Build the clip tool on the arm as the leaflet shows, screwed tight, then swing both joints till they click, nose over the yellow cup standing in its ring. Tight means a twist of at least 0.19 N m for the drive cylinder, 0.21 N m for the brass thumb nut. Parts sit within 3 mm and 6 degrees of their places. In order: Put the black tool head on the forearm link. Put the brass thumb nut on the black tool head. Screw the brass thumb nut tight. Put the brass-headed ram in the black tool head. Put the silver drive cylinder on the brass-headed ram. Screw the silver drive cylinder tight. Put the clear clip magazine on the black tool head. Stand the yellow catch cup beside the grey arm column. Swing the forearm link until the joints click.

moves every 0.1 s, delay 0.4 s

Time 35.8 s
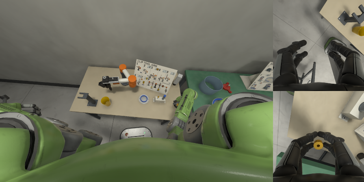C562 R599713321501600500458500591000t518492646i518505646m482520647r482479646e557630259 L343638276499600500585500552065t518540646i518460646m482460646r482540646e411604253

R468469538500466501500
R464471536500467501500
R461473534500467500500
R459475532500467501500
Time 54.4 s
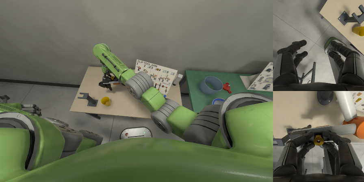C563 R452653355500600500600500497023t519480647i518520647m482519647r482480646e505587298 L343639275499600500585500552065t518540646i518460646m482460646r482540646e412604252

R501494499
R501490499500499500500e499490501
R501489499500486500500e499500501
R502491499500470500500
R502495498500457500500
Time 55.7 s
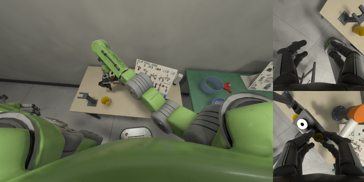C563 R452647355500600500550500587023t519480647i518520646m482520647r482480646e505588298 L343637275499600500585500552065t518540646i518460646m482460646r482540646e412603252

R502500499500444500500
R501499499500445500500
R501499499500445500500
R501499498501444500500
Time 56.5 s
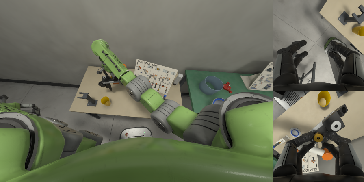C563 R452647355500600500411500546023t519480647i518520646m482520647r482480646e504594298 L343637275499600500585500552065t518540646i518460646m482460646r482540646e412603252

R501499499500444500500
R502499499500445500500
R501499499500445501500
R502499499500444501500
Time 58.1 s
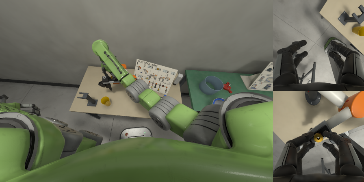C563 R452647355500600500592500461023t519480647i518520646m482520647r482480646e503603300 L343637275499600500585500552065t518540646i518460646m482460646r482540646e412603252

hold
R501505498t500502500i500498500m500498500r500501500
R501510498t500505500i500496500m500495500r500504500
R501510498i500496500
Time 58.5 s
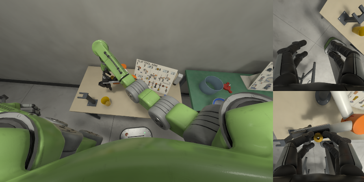C563 R453647355500600500600500492023t519480647i518520646m482520647r482480646e503604300 L343638275499600500585500552065t518540646i518460646m482460646r482540646e412603252

R501506499t500505500i500496500m500495500r500504500
Rt500505500i500496500m500495500r500504500
R501500499t500505500i500496500m500495500r500504500
Ri500495500m500496500r500504500
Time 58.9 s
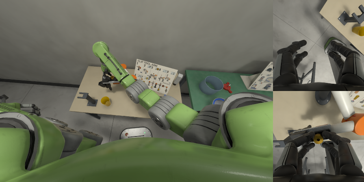C563 R452650355500600500600500491018t519484647i518517646m482517647r482482646e503605299 L343637275499600500585500552065t518540646i518460646m482460646r482540646e412603252

Rr500504500
Rt500503499i500496499m500495498r500503499
Rt500507497i500490496m500489495r500510496
Rt500510495i500485493m500484492r500514493
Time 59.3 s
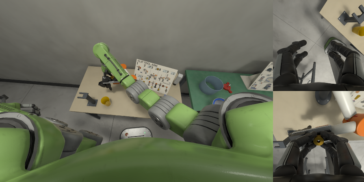C563 R452651355500600500600500491007t519490647i518513646m482512647r482486646e503606299 L343637275499600500585500552065t518540646i518460646m482460646r482540646e412603252

R501499498500502501500t500508497i500489495m500487495r500511496
R501498498500515501500t499505498i500493497m500491497r500506498
R501498499500530500500i500494497m500492497r500505498
R501498499500543500500t499503498i500495498m500494497r500504498
R501499498500551500500t500502499i500497499m500496498r500502499
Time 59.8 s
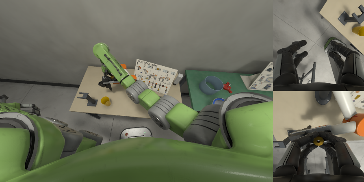C563 R452651355500600500600500491000t519493646i518508646m482508646r482491645e503606299 L343637275499600500585500552065t518540646i518460646m482460646r482540646e412603252

R501499499500554500500t500501500i500498500m500497499r500501500
R501499499500554500500
R502499498500554500500i500498499
R502499498500554500500t499501499m500497499r500501500
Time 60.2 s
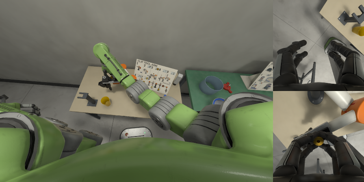C563 R452651355500600500589500454000t519493646i518508645m482507646r482493645e503605299 L343637275499600500585500552065t518540646i518460646m482460646r482540646e412603252

R501499499499554500500t499500499i500500499m500499499r500499500
R501499499499554500500t499500500e499494501
R502499499500554500500i500501500m500500499
R502499499500554500500t500503499i500497499m500496498r500503499
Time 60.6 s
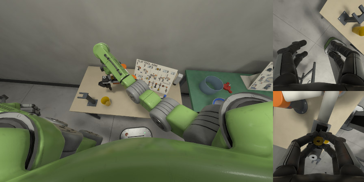C563 R452651355499600500531500405000t519492646i518508646m482507646r482492645e504603299 L343637275499600500585500552065t518540646i518460646m482460646r482540646e412603252

R502499499500554500500t500504499i500495499m500494498r500504499
R502499498500554500500m500495498r500503499
R502499498500554500500t499502499i500497499
R502499498499555500500t499501499i500498499m500497499r500501500e499494501
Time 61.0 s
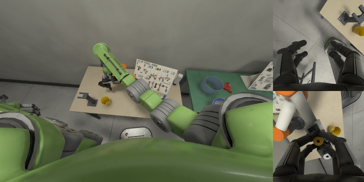C563 R452651355499600500454500411000t519492646i518508645m482508646r482492645e504601298 L343637275499600500585500552065t518540646i518460646m482460646r482540646e412603252

R502499499499555500500i500499499m500498499r500499500
R501499499500554500500t499500500i500501500m500499500
R501499499500554500500r500499501
R501499498500554500500t500501500i500499500m500498500
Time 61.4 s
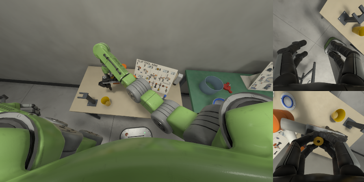C563 R452651355500600500405500469000t519493646i518507646m482507646r482492645e505598298 L343637275499600500585500552065t518540646i518460646m482460646r482540646e412603252

R502499498500554500500m500498499r500501500
R501499498500554500500r500500499e500493500
R501499499500554500500i500500499m500499500r500499500
R501499498500554500500t499500500i500501500
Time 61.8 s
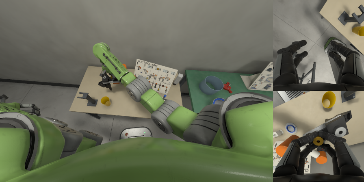C563 R452651355500600500411500546000t518492646i518508645m482508646r482492645e505595298 L343637275499600500585500552065t518540646i518460646m482460646r482540646e412603252

R501499498500554500500r500498501e500497501
R501500499500554500500m500500499
R501499499500554500500t500499500
R501499499500554500500m500501500 L501498499500500500500
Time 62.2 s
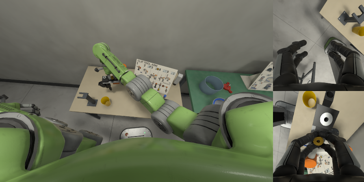C563 R452651355500600500470500595000t519492646i518508646m482508646r482492645e505592298 L343637275499600500585500552065t518540646i518460646m482460646r482540646e412603252

R501499499500555500500m500499500
R502499499501553500500t500502499i500498499m500497499r500501499
R502499499501547500500t500503499i500497499m500495498r500503499
R501499498500539500500
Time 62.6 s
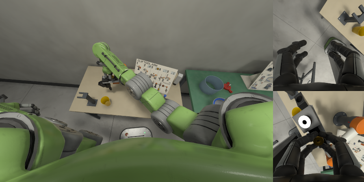C563 R452651355500600499546501589001t519492646i518509646m482508646r482491645e504588298 L343637275499600500585500552065t518540646i518460646m482460646r482540646e412602252

R501499498500524500500t500503499i500496499m500495498r500504499
Rr500503499
Ri500497499m500496499r500502499
Rt499501499i500498499m500497499r500501499
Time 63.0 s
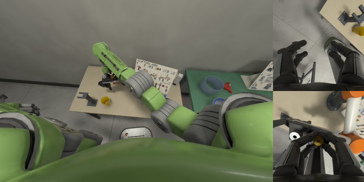C563 R452651355500600500594500533000t519492646i518508645m482508646r482491645e505584298 L343637275500600500585500552065t518540646i518460646m482460646r482540646e412602252

Ri500499499m500498499r500501500
Rt499498500i500502500m500501500r500498501e499503501
Rt500493501i500507501m500507501r500493501
Rt500489501i500511501m500511501r500490501
R502499499t500490500i500511501m500511500r500490501
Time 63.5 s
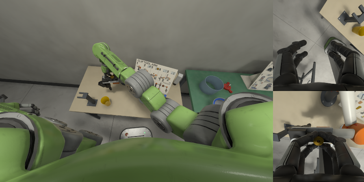C563 R452651355500600500599500513000t519492646i518508646m482508646r482492645e505583298 L343637275500600500585500552065t518540646i518460646m482460646r482540646e412602252

Rt500495500i500509501m500507500
Ri500503500m500503500
Rr500499500
Ri500499500e499503501
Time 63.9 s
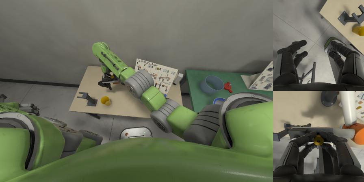C563 R452650355500600500599500513012t518486647i518513646m482513647r482486646e505583298 L343636275500600500585500552065t518540646i518460646m482460646r482540646e412601252

hold
R501498498
R501493499
R502489499500498500500
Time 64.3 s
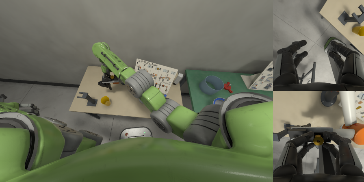C563 R452650355500600500599500513024t518480647i518520647m482520647r482480647e505583298 L343636275500600500585500552065t518540646i518460646m482460646r482540646e412601252

R502489499500485500500
R502491498500470500500
R501495498500457500500
R501498499500450501500
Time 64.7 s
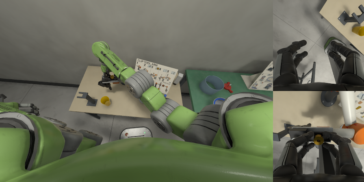C563 R452649355500600500599500513023t518480647i518520647m482520647r482480647e505583298 L343636275500600500585500552065t518540646i518460646m482460646r482540646e412601252

R502500499500447500500
R502499499500446500500
R501499499500446500500
R501499499500446501500
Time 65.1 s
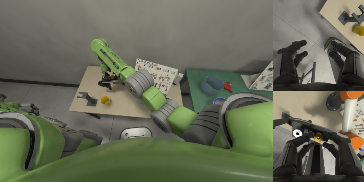C563 R452645355500600500587500549023t518480647i518520647m482520647r482480647e505583298 L343636275500600500585500552065t518540646i518460646m482460646r482540646e412601252

R501499498500446500500
R502499499500446500500
R501499499500446500500
R502499499500446501500
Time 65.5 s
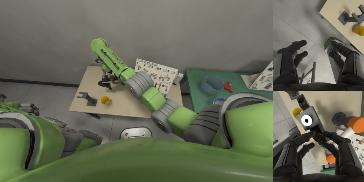C563 R452645355500600500528500596023t518480647i518520647m482520647r482480647e505586298 L343636275500600500585500552065t518540646i518460646m482460646r482540646e412601252

R501499499500447501500
R502500499500446500500
R501499499501446500500
R501499498501446500500
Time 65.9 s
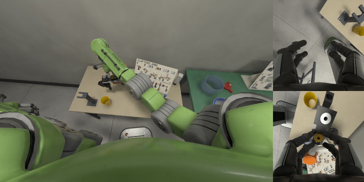C563 R452645355500600500451500587023t518480647i518520647m482520647r482480647e504590298 L343636275500600500585500552065t518540646i518460646m482460646r482540646e412601252

R501499498500446500500
R502499499500446500500
R502499499500447500500
R502500498500447500500
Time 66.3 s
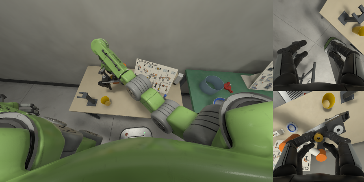C563 R452645355500600500404500527023t518480647i518520647m482520647r482480647e504593298 L343636275500600500585500552065t518540646i518460646m482460646r482540646e412601252

R501499499500446500500
R501499499500446500500
R501499499500446501500
R502499498500446501500
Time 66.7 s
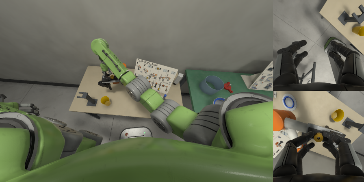C563 R452645355500600500412500452023t518480647i518520647m482520647r482480647e504596299 L343636275500600500585500552065t518540646i518460646m482460646r482540646e412601252

R502499498501446500500
R502499499501446500500
R501500499500446500500
R501499499500446500500
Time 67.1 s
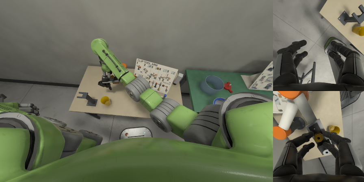C563 R452645355500600499472499404023t518480647i518520647m482520647r482480647e504598299 L343636275500600500585500552065t518540646i518460646m482460646r482540646e412601252

R501499499501446501500
R502499498500448501500
R502499498500453500500
R502499499501461500500
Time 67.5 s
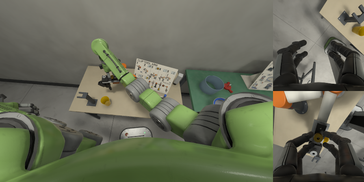C563 R452645355500600499549500413023t518480647i518520647m482520647r482480647e503600300 L343636275500600500585500552065t518540646i518460646m482460646r482540646e412601252

R501499499500477500500
R501499498500492500500
hold
hold
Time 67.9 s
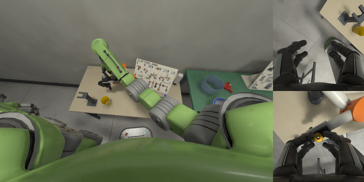C563 R452645355500600500595500469023t518480647i518520647m482520647r482480647e503602300 L343636275500600500585500552065t518540646i518460646m482460646r482540646e412601252

R502505499t500503500i500497500m500497500r500503500
R501510498t500505500i500495500m500495500r500505500
R501510498t500505500i500495500r500505500
R501506498t500505500i500495500m500495500r500505500
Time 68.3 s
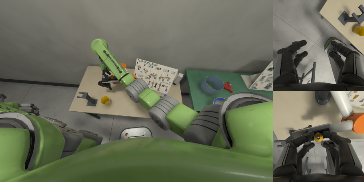C563 R452645355500600500599500489023t518480647i518520647m482520647r482480647e503603300 L343636275500600500585500552065t518540646i518460646m482460646r482540646e412601252

R501503499t500505500i500495500m500495500r500505500
Rt500504500i500495500m500495500r500505500
Rt500503499i500495498m500496498r500505498
Rt500507497i500488495m500490495r500511495
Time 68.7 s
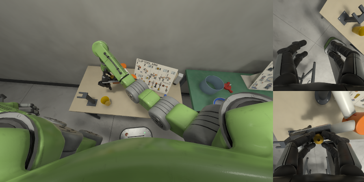C563 R452649355500600500599500489015t518485647i518516647m482516647r482484647e503604299 L343636275500600500585500552065t518540646i518460646m482460646r482540646e412601252

Rt500508496i500487494m500489495r500511495
R501499498500502500500
R501498499500515500500m500492497
R501498499500530500500m500493497r500506497
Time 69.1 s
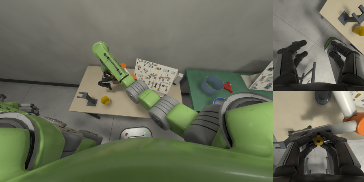C563 R452650355500600500599500489007t518489647i518512647m482511646r482489647e503605299 L343636275500600500585500552065t518540646i518460646m482460646r482540646e412601252

R501498499500543500500r500504498
R502498499500550500500t499507496i500488494r500505497
R502498499500553500500t499509496i500486493m500491496r500507497
R502498499500554500500t499510495i500484492m500490495r500509496
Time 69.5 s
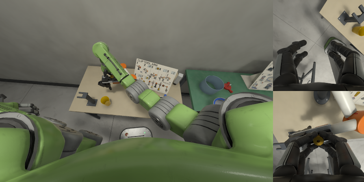C563 R452650355500600500598500480004t519491646i518511646m482508645r482494644e503604299 L343636275500600500585500552065t518540646i518460646m482460646r482540646e412601252

R502498498500554500500t500512494i500482491m500487494r500512494
R502498498500554500500t500513494i500481491m500487494
R502498499500554500500i500482491r500512494
R501498499500554500500t499513494i500482491m500487494r500513494e499494500
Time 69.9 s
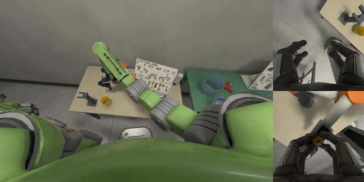C563 R452650355500600499564500423003t519491646i518510646m482508645r482494644e504603299 L343636275500600500585500552065t518540646i518460646m482460646r482540646e412601252

R501498498500554500500i500486493
R501498498500554500500t499510496i500487495m500488495r500512495
R502498498500554500500t499509496i500489495m500490496r500511496
R502498498500554500500t499508496i500490495m500491496r500510496
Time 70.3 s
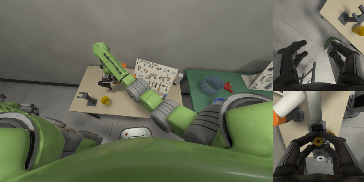C563 R452650355500600500500500400000t519492645i518506644m482506644r482494644e504600298 L343636275500600500585500552065t518540646i518460646m482460646r482540646e412601252

R501498498499554500500t499507497i500492496m500493497r500507497e499493501
R501498498499554500500t499505498i500494498m500495498r500505498
R501499498500554500500t499504498i500496498m500496499r500503499
R501499498500554500500t499504498i500497499m500498499r500502499
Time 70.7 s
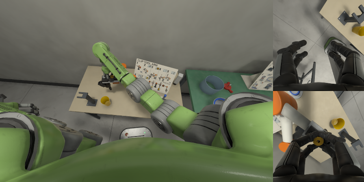C563 R452650355499600500423500436000t519493645i518506645m482506645r482494645e504598298 L343636275500600500585500552065t518540646i518460646m482460646r482540646e412601252

R501499498500553500500t499503499i500498499m500499500r501501500
R501499498500553500500t499502499m501500500r501500500
R501499498500554500500i501499499
R501499498500554500500i501499500r501499500e499493501
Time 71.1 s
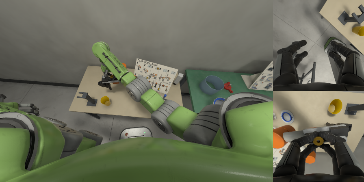C563 R452650355500600500400500510000t519492646i518507645m482507645r482494645e504595298 L343635275500600500585500552065t518540646i518460646m482460646r482540646e412601252

R501499499500554501500t499502499i501500500e499499502
R501499499500554501500i501499499e499500502
R501499498500554500500i501498499r501500500e499501502
R501499498500554500500r501501500e499499501 L501499499
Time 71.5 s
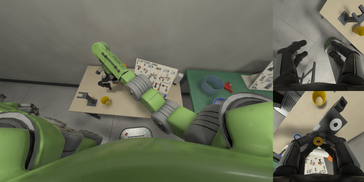C563 R452650355500600500436500577000t519492646i518508645m482508645r482493645e505590297 L343635275500600500585500552065t518540646i518460646m482460646r482540646e412601252

R501499498500554500500t500503499i501497499m501497499r501502500e499500501
R502499499500554500500t500503498
R502499499500554500500
R501499499500553500500
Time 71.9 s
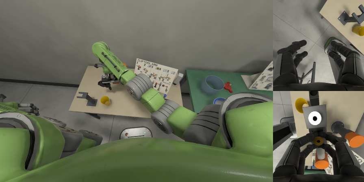C563 R452650355500600500509500600000t519492646i518508645m482508646r482493645e505590298 L343635275500600500585500552065t518540646i518460646m482460646r482540646e412601252

R501499499500547500500t499503499i501497499m501497499r501501499
R502499499500539500500t499504499i501495499m501496498r501503499
R502499499501523500500t499504498i501495498m501495497r501503498
R501499498501509500500t499503498i501497498m501497498r501502499
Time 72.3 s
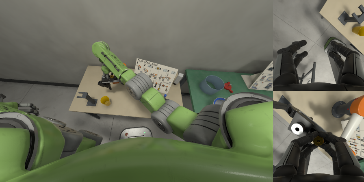C563 R452649355500600500577500564000t519492645i518508645m482508645r482493645e505588298 L343635275500600500585500552065t518540646i518460646m482460646r482540646e412600252

Rt499502499i501499499m501499499r501500500
Rr501500500
Ri501498499m501498499r501501500
Rt500501500i500499500m500499500
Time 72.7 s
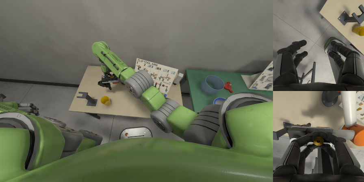C563 R452649355500600500599500515000t519492645i518508646m482507645r482493645e505584298 L343635275500600500585500552065t518540646i518460646m482460646r482540646e412600252

Rt500499500i500501500m500501500r500499500e499502502
hold
Rt500498500i500502500m500502500r500497500
Rt500497500i500503500m500503500r500497500
Rt500493500i500507500m500507500r500492500
